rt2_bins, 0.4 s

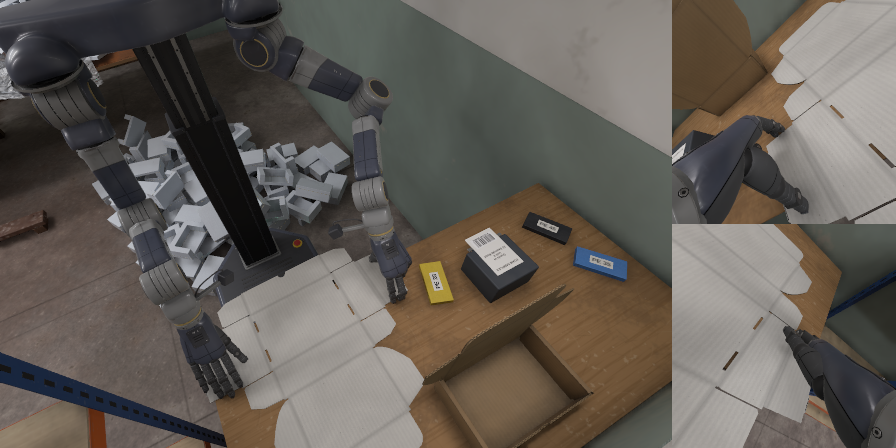R 529 -154 853, -24 0 -97, 97 0 -24, 30, tips 56 104 74, 27 143 97, 4 154 101, -17 145 98, -39 121 88. L 563 259 860, -11 0 -99, -99 0 11, 96, tips 15 12 123, 24 -106 124, 7 -106 125, -10 -40 66, -21 -39 59. Base. Camera 913 18 1643, -57 22 -79, 45 89 -8

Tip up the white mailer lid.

0 118 130 128 128 128 128 183 128 128 128 128 128 128 129 127 130 128 128 128 128 128 128 127 128 128 128 128 128 20 128 128 128 128 128 128 128 128 128 128 128 128 128 128 128 128 128 128
